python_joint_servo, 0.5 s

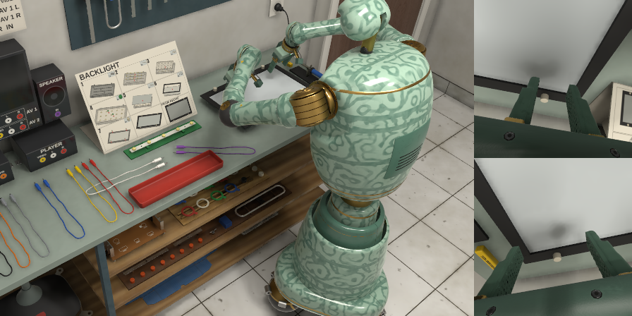R joints 96 34 -98 86 88 -76 78, 639 -177 97, 37 2 -93, -5 100 0, 80. L joints 68 17 -59 87 72 -113 93, 620 96 96, 39 3 -92, -6 100 1, 35. Torso joints 234. Base. Camera -701 1250 1314, 55 -50 -67, -63 -77 6
right.servo_j([1.668, 0.588, -1.708, 1.504, 1.539, -1.334, 1.358])
right.gripper.move(0.080)
left.servo_j([1.192, 0.300, -1.031, 1.513, 1.255, -1.968, 1.622])
left.gripper.move(0.035)
torso.move(0.234)
base.move(0.000, 0.000, 0.000)

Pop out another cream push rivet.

right.servo_j([1.646, 0.527, -1.693, 1.340, 1.382, -1.176, 1.267])
left.servo_j([1.224, 0.266, -1.044, 1.364, 1.003, -1.702, 1.451])
